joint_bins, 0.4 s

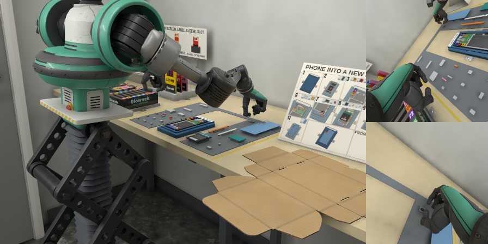R joints 56 19 -57 66 25 -62 47, 646 -113 27, 0 0 -100, 100 -7 0, 7, tips 18 32 106, 18 62 107, 6 44 74, -10 40 66, -21 39 60. L joints 71 85 -89 128 54 -41 33, 412 248 98, 1 1 -100, -91 41 -1, 6, tips 18 -32 106, 18 -62 108, 6 -43 74, -10 -40 66, -21 -39 60. Torso joints 306. Base. Camera -533 -1125 522, 59 74 -32, 78 -63 -1

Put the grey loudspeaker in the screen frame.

124 122 127 116 120 135 136 17 128 128 128 128 128 128 128 128 128 128 128 128 128 128 128 128 128 128 128 128 128 128 15 128 128 128 128 128 128 128 128 128 128 128 128 128 128 128 128 128 128 128
